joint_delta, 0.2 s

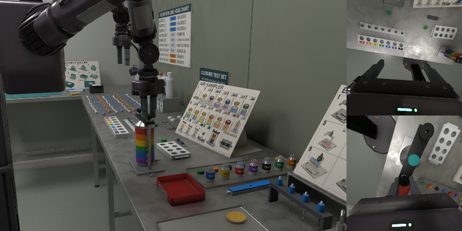R joints 126 43 -128 126 -65 14 -124, 390 -176 212, 0 0 -100, 93 37 0, 26. L joints -22 138 34 113 -72 41 144, 435 270 366, 0 0 -100, 0 -100 0, 110. Torso joints 837. Base. Camera 22 -1150 454, 42 88 -23, 90 -43 1

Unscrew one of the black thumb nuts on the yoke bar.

R511494486502513505244511 B500500500
